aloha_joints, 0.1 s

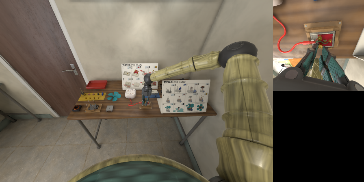R joints 114 32 44 102 126 60 70, 689 -136 76, -26 12 -96, -41 -91 0, 17. Torso joints 702. Camera 135 -8 709, 75 -7 -66, -9 -100 0
[1.994, 0.559, 0.763, 1.776, 2.197, 1.039, 1.218, 0.15, 0.702]

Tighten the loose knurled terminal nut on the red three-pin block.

[1.965, 0.529, 0.807, 1.757, 2.101, 1.180, 0.794, 0.15, 0.702]
